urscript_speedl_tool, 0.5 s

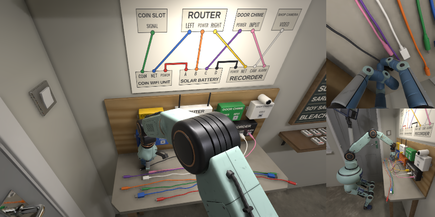R -77 652 454, -5 100 -3, -81 -6 -58, 12, tips 0 28 100, 6 4 145, -6 3 145. Base. Head -8 34. Camera 1428, 0 56 83, 100 0 0

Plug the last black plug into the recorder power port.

speedl(in_tool([0.010, -0.002, -0.084, 0.00, 0.00, 0.09]), a=5)
rq_move(218)
set_thumb([0.000, 0.000, 0.000])
set_index([0.000, 0.000, 0.000])
set_middle([0.000, 0.000, 0.000])
set_base([0.000, 0.000, 0.000])
set_head([0.00, 0.00])
